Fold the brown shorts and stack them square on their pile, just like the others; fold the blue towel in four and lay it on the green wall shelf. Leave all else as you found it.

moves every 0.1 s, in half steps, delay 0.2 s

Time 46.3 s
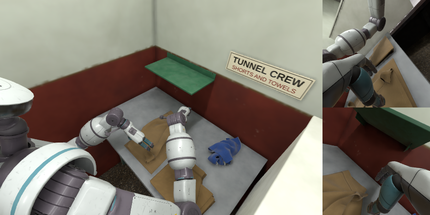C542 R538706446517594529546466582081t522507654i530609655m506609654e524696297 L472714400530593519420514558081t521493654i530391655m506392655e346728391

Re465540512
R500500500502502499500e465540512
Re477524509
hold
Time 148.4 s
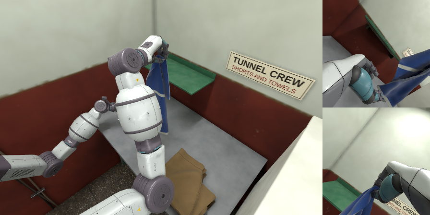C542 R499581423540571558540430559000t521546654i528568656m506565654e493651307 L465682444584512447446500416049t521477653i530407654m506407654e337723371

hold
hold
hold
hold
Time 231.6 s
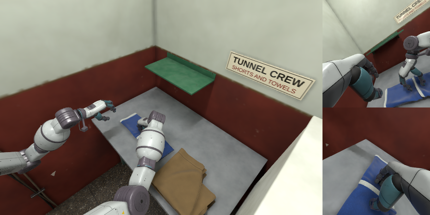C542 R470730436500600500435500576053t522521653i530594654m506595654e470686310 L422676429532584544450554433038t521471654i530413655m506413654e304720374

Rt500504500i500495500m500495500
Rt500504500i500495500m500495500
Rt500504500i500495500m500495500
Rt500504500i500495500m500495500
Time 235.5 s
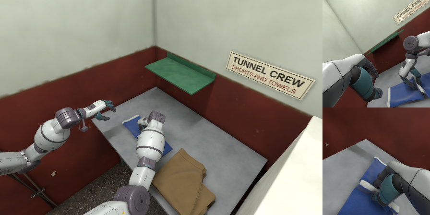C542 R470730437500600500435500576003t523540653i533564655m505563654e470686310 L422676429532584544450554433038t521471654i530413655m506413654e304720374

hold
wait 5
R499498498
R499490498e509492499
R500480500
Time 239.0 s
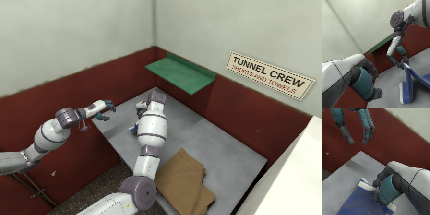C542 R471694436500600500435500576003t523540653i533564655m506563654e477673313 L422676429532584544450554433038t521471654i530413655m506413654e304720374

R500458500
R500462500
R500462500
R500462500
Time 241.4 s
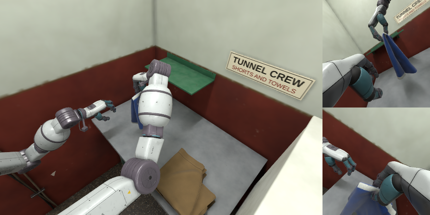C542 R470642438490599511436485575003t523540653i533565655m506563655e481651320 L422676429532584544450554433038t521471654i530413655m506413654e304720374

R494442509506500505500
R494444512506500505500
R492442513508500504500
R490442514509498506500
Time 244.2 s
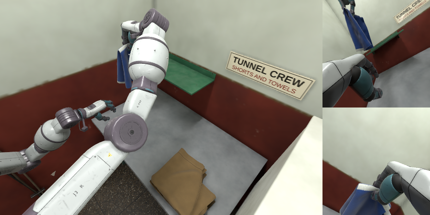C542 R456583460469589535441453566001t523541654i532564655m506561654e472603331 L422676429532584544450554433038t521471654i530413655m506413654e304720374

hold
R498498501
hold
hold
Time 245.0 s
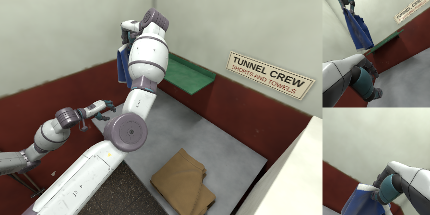C542 R455582460469588535441453566001t523541654i532564655m506561654e472602331 L422676429532584544450554433038t521471654i530413655m506413654e304720374

hold
hold
hold
hold
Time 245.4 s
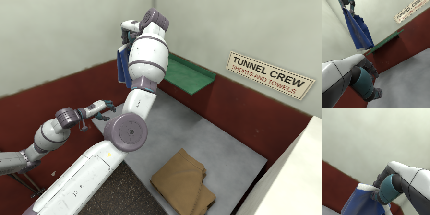C542 R456582460469588535441453566001t523541654i532564655m506561655e472602331 L422676429532584544450554433038t521471654i530413655m506413654e304720374

hold
hold
hold
hold
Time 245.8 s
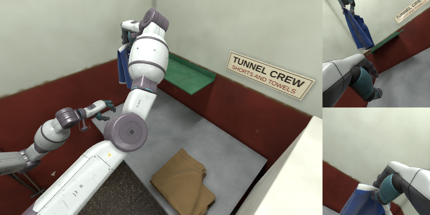C542 R456582460469588535441453566001t523541654i532564655m506561654e472602331 L422676429532584544450554433038t521471654i530413655m506413654e304720374

hold
hold
hold
hold
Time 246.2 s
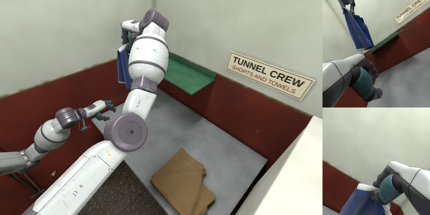C542 R456582460469588535441453566001t523541654i532564655m506561654e472602331 L422676429532584544450554433038t521471654i530413655m506413654e304720374

hold
hold
hold
hold
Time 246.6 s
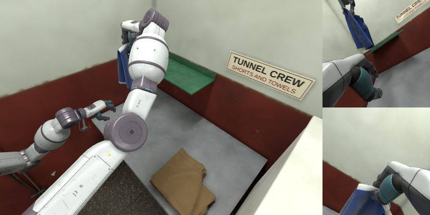C542 R456582460469588535441453566001t523541654i532564655m506561654e472602331 L422676429532584544450554433038t521471654i530413655m506413654e304720374

hold
hold
hold
hold
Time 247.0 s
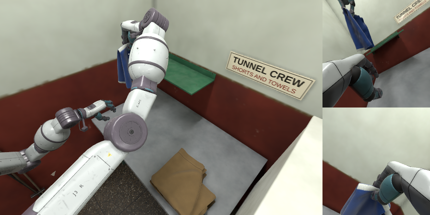C542 R456582460469588535441453566001t523541654i532564655m506561654e472602331 L422676429532584544450554433038t521471654i530413655m506413654e304720374

hold
hold
hold
hold
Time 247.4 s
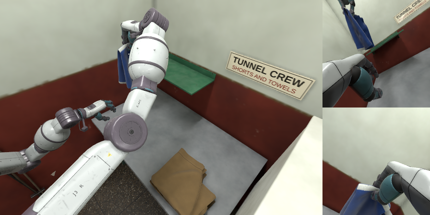C542 R456582460469588535441453566001t523541654i532564655m506561654e472602331 L422676429532584544450554433038t521471654i530413655m506413654e304720374

hold
hold
hold
hold
hold
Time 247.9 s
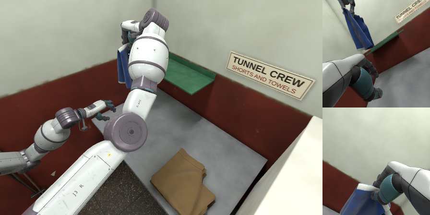C542 R456582460469588535441453566001t523541654i532564655m506561654e472602331 L422676429532584544450554433038t521471654i530413655m506413654e304720374

hold
R500498500
R500490500501500502500
R499480498502500503500
R499474498e500476493
R499472498501500502500e499472491
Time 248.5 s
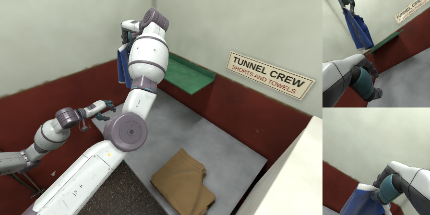C542 R456582460469588535442453566001t523541654i532564655m506561655e471602331 L422676429532584544450554433038t521471654i530413655m506413654e304720374

R500472497504500502500e501478494
R499476498e498486497
R499482498e500482497
R500498500e500492497
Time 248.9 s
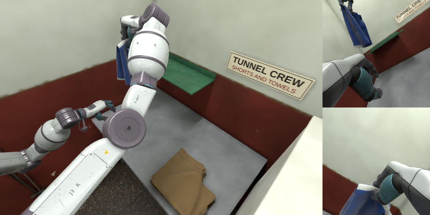C542 R455576459467587537442451566001t523541654i532564655m506561655e471597330 L421676429532584544450554433038t521471654i530413655m506413654e304720374

hold
hold
hold
hold
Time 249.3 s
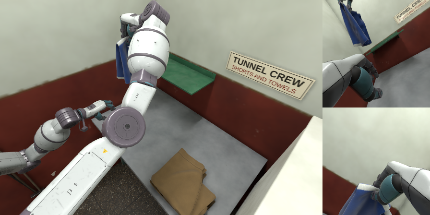C542 R455574459467587537443450565001t523541654i532564655m506561655e471595329 L422676429532584544450554433038t521471654i530413655m506413654e304720374

B501500500
B507500501
B518499502
B531498503
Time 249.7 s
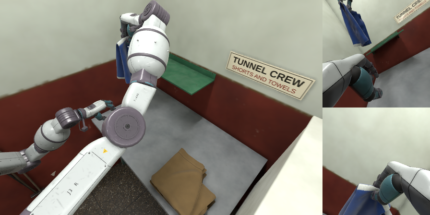C542 R455574459467587537443450565001t523541654i532564655m506561655e471595330 L422676429532584544450554433038t521471654i530413655m506413654e304720374

B542498503
B551498504
B558497505
B564497506
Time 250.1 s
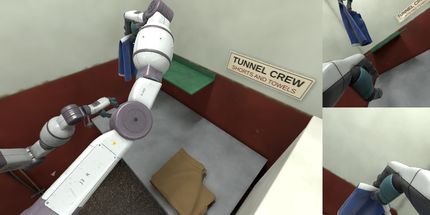C542 R461573467467587538442450564001t523541654i532564655m506561655e479595338 L428676437532584544450555433038t521471654i530413655m506413654e311720382

B567497506
B569497506
B568497506
B565497506
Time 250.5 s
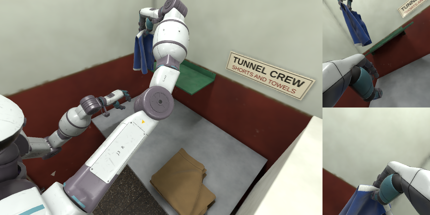C542 R476574488466587537441450564001t523541654i532564655m506561655e496595359 L444676457531584544451554432038t521471654i530413655m506413654e327720400

B560497505
B554497505
B546498504
B536498503
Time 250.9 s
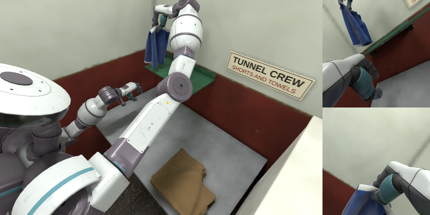C542 R493575510466587536440450563001t523541654i532564655m506561654e513595381 L460677479530584545452554431038t521471654i530413655m506413654e344720419

B524499502
B512499502
hold
hold
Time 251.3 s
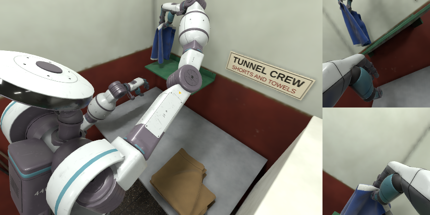C542 R502575523465587535440450562001t523541654i532564655m506560654e523595393 L470677491530584545453554430038t521471654i530413655m506413654e354720430

hold
hold
hold
hold
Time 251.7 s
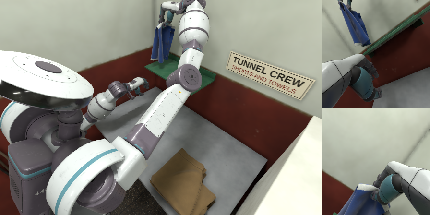C542 R501573522465587536439450562001t523541654i532564655m506560654e524595394 L469676490530584545453555430038t521471654i530413655m506413654e354720430

hold
hold
hold
hold
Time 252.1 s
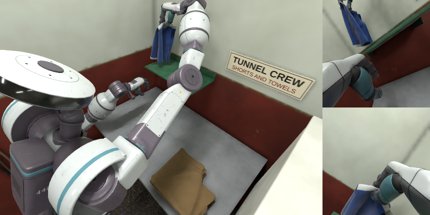C542 R502574523465587536439450562001t523541654i532564655m506560654e524595394 L469676491530584545453554430038t521471654i530413655m506413654e354720430

hold
hold
hold
hold
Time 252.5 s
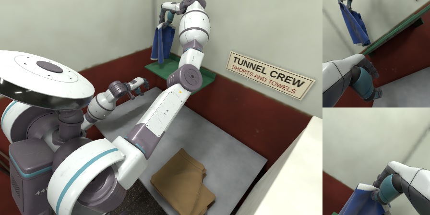C542 R501574523465587536439450562001t523541654i532564655m506560654e524595394 L469676491530584545453554430038t521471654i530413655m506413654e354720430

hold
hold
hold
hold
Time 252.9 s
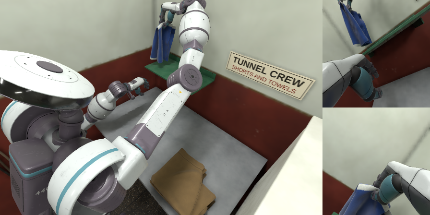C542 R501574523465587536439450562001t523541654i532564655m506560654e524595394 L469676491530584545453554430038t521471654i530413655m506413654e354720430

hold
hold
hold
hold
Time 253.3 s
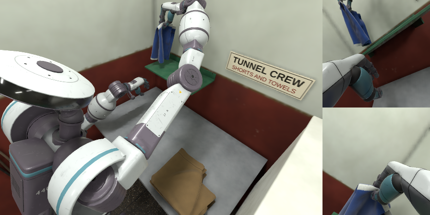C542 R501574523465587536439450562001t523541654i532564655m506560654e524595394 L469676491530584545453554430038t521471654i530413655m506413654e354720430

hold
hold
hold
hold
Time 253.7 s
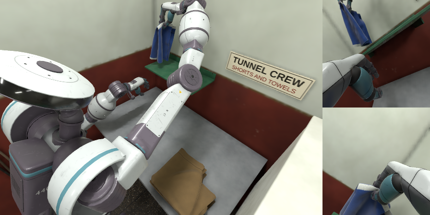C542 R501574523465587536439450562001t523541654i532564655m506560654e524595394 L469676491530584545453554430038t521471654i530413655m506413654e354720430

hold
hold
hold
hold
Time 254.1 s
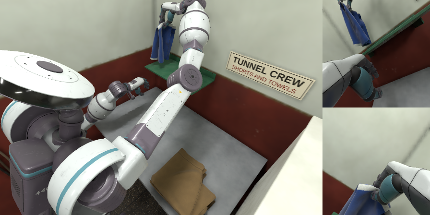C542 R501574523465587536439450562001t523541654i532564655m506560654e524595394 L469676491530584545453554430038t521471654i530413655m506413654e354720430

hold
hold
hold
hold
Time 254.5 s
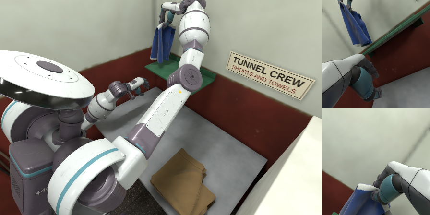C542 R501574523465587536439450562001t523541654i532564655m506560654e524595394 L469676491530584545453554430038t521471654i530413655m506413654e354720430

hold
hold
hold
hold
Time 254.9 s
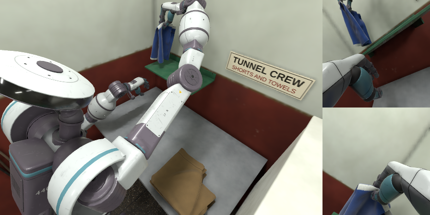C542 R501574523465587536439450562001t523541654i532564655m506560654e524595394 L469676491530584545453554430038t521471654i530413655m506413654e354720430

hold
hold
hold
hold
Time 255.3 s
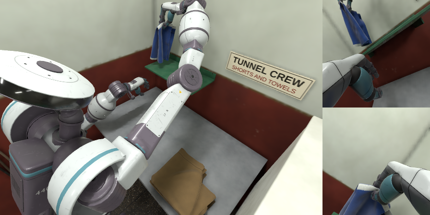C542 R501574523465587536439450562001t523541654i532564655m506560654e524595394 L469676491530584545453554430038t521471654i530413655m506413654e354720430

hold
hold
hold
hold
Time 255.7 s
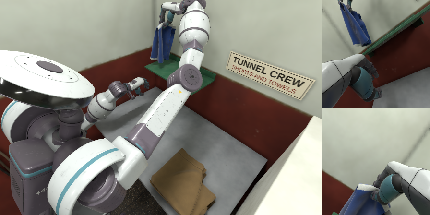C542 R501574523465587536439450562001t523541654i532564655m506560654e524595394 L469676491530584545453554430038t521471654i530413655m506413654e354720430

hold
R502506496
R505514494
R510520493501500502500
R511522492
